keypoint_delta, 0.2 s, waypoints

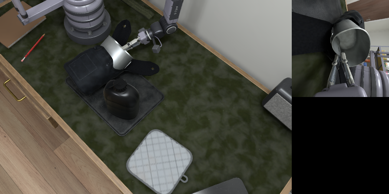R -57 879 664, -86 42 -30, -35 -90 -26, 2. Camera 945, 3 89 45, 100 -3 0

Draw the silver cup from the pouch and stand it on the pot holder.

R502498501497496499500504501
